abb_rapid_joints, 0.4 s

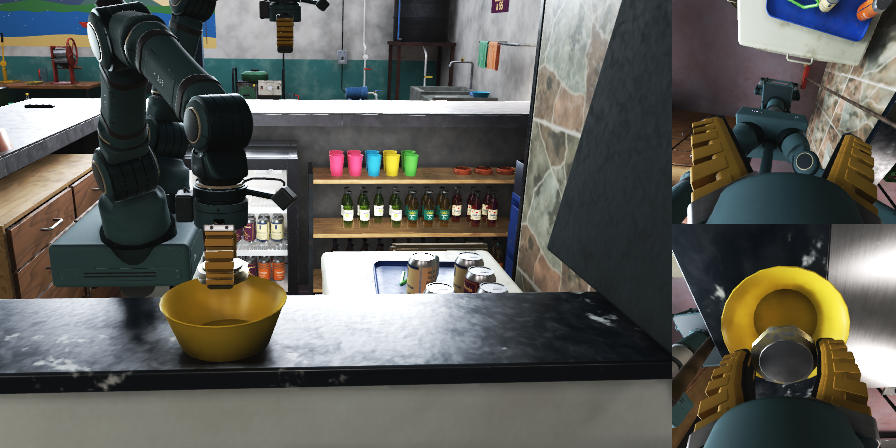R joints 57 19 -2 77 -11 68 -58, 316 -682 1160, -2 2 -100, 5 -100 -2, 62. L joints -45 16 1 81 -14 97 46, 393 -22 1421, 0 0 -100, 0 -100 0, 87. Torso joints 189. Camera 419 -1458 1469, 6 95 -30, 100 -6 1
T_ROB_R: MoveAbsJ [56.8,18.8,-1.5,77.4,-11.4,68.4,-58.2], vmax, fine, tool0;
T_ROB_R: g_MoveTo 61.7;
T_ROB_L: MoveAbsJ [-44.7,15.8,0.9,81.1,-14.3,97.4,45.5], vmax, fine, tool0;
T_ROB_L: g_MoveTo 87.0;
Set_torso [189.2];

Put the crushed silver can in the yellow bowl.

T_ROB_R: MoveAbsJ [59.1,19.6,1.2,78.6,-12.5,66.5,-57.4], vmax, fine, tool0;
T_ROB_R: g_MoveTo 33.2;
T_ROB_L: MoveAbsJ [-44.7,15.9,0.9,81.1,-14.3,97.5,45.5], vmax, fine, tool0;
